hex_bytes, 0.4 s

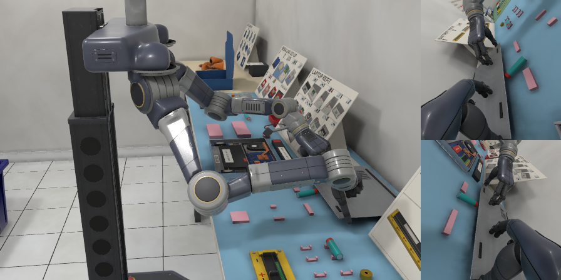R 368 588 1024, 34 94 10, 20 -18 96, 90, tips 13 -8 124, 24 97 125, 7 97 125, -10 40 66, -22 39 59. L 344 589 1241, 33 94 -3, -40 17 90, 90, tips 13 8 123, 23 -97 125, 6 -97 125, -10 -40 66, -22 -39 60. Base. Camera 620, 0 36 93, 100 0 0

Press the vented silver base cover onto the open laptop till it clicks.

8887567AF8008008003D98098258068008008008008008008008008008008008008E07D17C780080080039280A7DB805800800800800800800800800800800800800800800800
